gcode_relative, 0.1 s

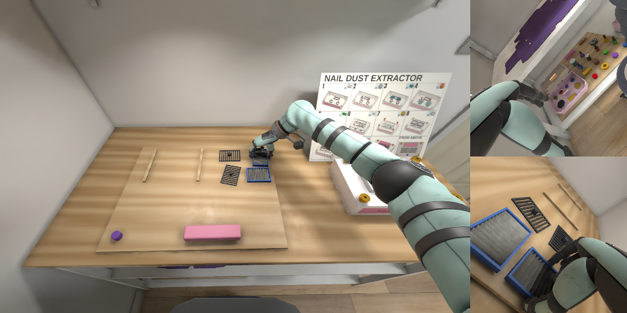R 606 -93 821, 0 0 -100, 5 100 0, 35, tips 13 7 104, 13 73 105, 5 36 62. L 70 331 469, 0 0 -100, -100 0 0, 81, tips 13 10 103, 18 -89 104, 3 -89 105. Base. Head 0 38. Camera 175 1 1311, 66 0 -75, 0 -100 0

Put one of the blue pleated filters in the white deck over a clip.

T1 G91 G1 X0.0 Y0.1 Z0.7 A0.0 B0.0 C0.0 S19.0
T1 M100 (thumb) 0.0 6.4 -0.5
T1 M100 (index) 0.5 -6.2 -0.5
T1 M100 (middle) 0.0 -0.1 -2.4
